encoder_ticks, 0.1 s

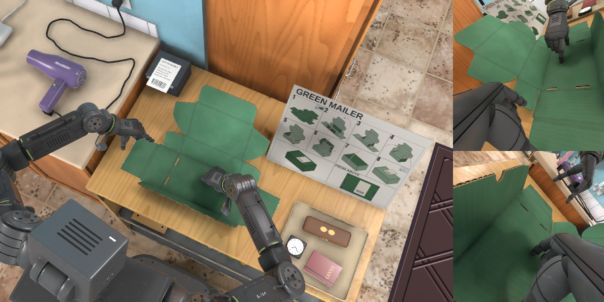R joints 35 34 -61 90 67 -50 -45, 466 -63 791, 11 -1 -99, 14 99 1, 61, tips 13 -12 102, 13 88 104, 5 36 62, -8 34 55, -18 33 50. L joints 29 54 -46 98 81 -52 -23, 473 205 858, -12 -14 -98, -65 76 -3, 59, tips 13 11 103, 12 -85 105, 5 -37 62, -8 -34 55, -18 -33 50. Torso joints 773. Base. Camera 86 -252 2230, 33 13 -94, 41 -91 2
2447,2430,1352,3077,2812,1477,1537,61,13,-12,102,13,88,104,5,36,62,-8,34,55,-18,33,50,2378,2660,1527,3167,2974,1462,1785,59,13,11,103,12,-85,105,5,-37,62,-8,-34,55,-18,-33,50,773,0,0,2048

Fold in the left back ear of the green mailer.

2444,2424,1347,3061,2815,1481,1524,47,13,-7,103,16,76,107,5,37,62,-9,34,55,-17,32,50,2473,2530,1510,2897,3058,1369,1565,60,13,12,103,12,-89,103,5,-37,61,-8,-34,55,-18,-33,50,772,0,0,2048
